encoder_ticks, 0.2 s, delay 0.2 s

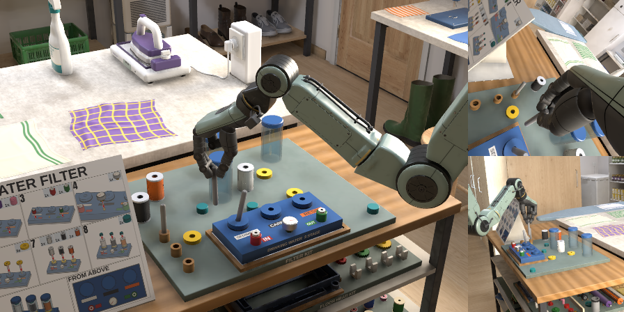R joints -37 16 107 0 -86 0, 531 367 189, 0 1 -100, 80 61 1, 1, tips 19 46 148, 31 67 150, 8 65 149, -13 51 68. Torso joints 789. Base. Camera -564 955 927, 75 -44 -49, -50 -87 0
1625,2233,3264,2050,1072,2049,1,19,46,148,31,67,150,8,65,149,-13,51,68,789,0,0,2048

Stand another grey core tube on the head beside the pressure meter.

1723,2142,3392,2107,1026,1969,0,20,54,146,30,62,148,8,62,148,-13,51,68,789,0,0,2048
